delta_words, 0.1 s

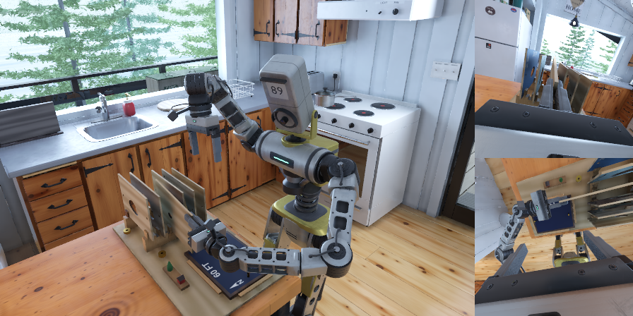R -107 410 923, 6 99 -12, -63 14 77, 110. L -172 621 902, -63 -16 76, 77 -1 64, 6. Base. Camera 802, -1 42 91, 100 3 0

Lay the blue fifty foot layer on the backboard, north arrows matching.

R right 0 L left 1 up 30 tipnear 3 tipright 3 close 6 B500500500
